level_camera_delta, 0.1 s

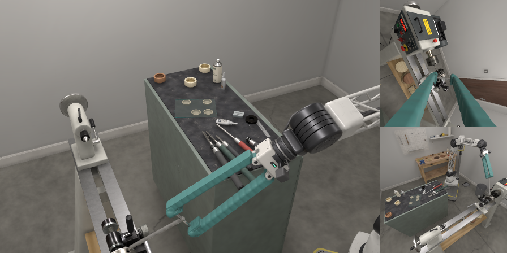R -17 817 676, -74 66 -9, -67 -72 18, 59. Camera 1262, 0 60 80, 100 1 0

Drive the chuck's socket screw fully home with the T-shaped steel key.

R499503501500499500491
